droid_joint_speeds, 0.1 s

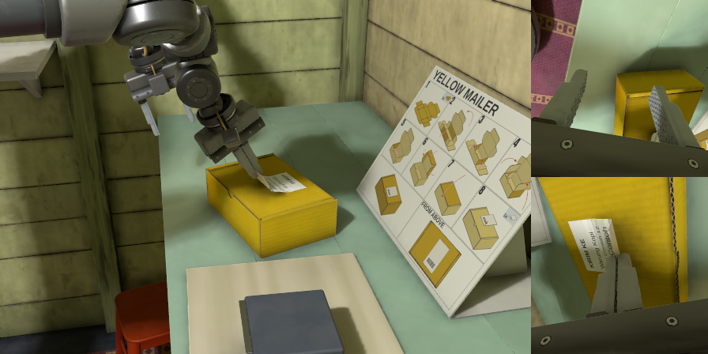R joints 92 -11 -115 76 -56 -19 70, 591 90 121, 45 14 -88, -84 -27 -47, 0. L joints 106 35 -122 131 -67 -19 99, 454 256 162, 25 3 -97, 96 12 26, 64. Torso joints 761. Base. Camera 446 -847 571, 16 88 -44, 98 -18 -1

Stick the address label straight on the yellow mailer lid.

[-0.06, 0.00, -0.03, -0.02, 0.03, -0.05, -0.02, 1.00, 0.00, 0.00, 0.00, 0.01, 0.00, 0.00, 0.01, 0.42, 0.000, 0.000, 0.000, 0.00]
